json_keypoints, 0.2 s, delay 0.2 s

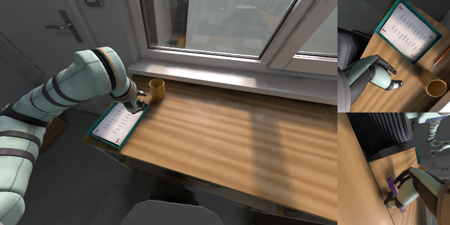R 281 -579 0, 39 0 -92, 1 100 0, 14, tips 14 21 90, 14 58 91, 5 37 62. L 505 138 153, 80 -28 -54, 51 -18 84, 11, tips 12 -23 105, 13 -55 105, 6 -36 63. Base. Head 6 36. Camera 234 8 452, 59 9 -80, 10 -99 -3
{"right": {"points": [234.4, -578.1, 110.2, 281.3, -595.6, -0.2, 281.5, -561.7, -0.2], "thumb": [14.2, 20.9, 90.4], "index": [14.2, 58.3, 91.4], "middle": [5.1, 36.5, 62.3]}, "left": {"points": [409.9, 171.2, 217.7, 513.1, 134.8, 166.1, 497.7, 140.3, 140.3], "thumb": [12.3, -22.7, 104.7], "index": [12.9, -55.4, 105.3], "middle": [5.6, -36.3, 62.5]}, "base": [0.0, 0.0, 0.000], "head": [0.107, 0.628]}

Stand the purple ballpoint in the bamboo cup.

{"right": {"points": [234.7, -578.1, 108.9, 281.5, -592.4, -1.5, 281.7, -565.2, -1.5], "thumb": [14.2, 25.9, 90.3], "index": [14.3, 54.1, 91.0], "middle": [5.1, 36.4, 62.9]}, "left": {"points": [409.8, 171.4, 217.7, 513.1, 134.9, 166.4, 497.3, 140.6, 140.1], "thumb": [12.3, -22.9, 104.7], "index": [12.5, -55.3, 105.3], "middle": [5.5, -36.7, 62.2]}}
